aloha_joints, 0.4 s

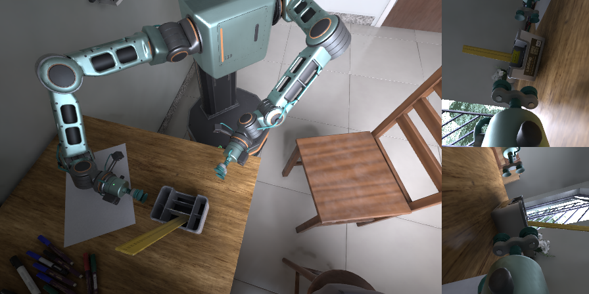R joints 150 69 -35 85 -73 -33 24, 486 -547 59, 74 66 -11, 10 5 99, 40. L joints 105 -17 50 82 -21 36 28, 539 -320 70, 49 -87 -7, -3 7 -100, 40. Torso joints 443. Camera 760 -402 663, -44 19 -88, 47 88 -5
[1.841, -0.293, 0.875, 1.429, -0.370, 0.624, 0.497, 1.00, 2.620, 1.206, -0.608, 1.486, -1.271, -0.576, 0.425, 1.00, 0.443]

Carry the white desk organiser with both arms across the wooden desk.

[1.761, -0.303, 0.921, 1.342, -0.343, 0.570, 0.438, 1.00, 2.547, 1.307, -0.434, 1.393, -1.251, -0.705, 0.424, 1.00, 0.443]
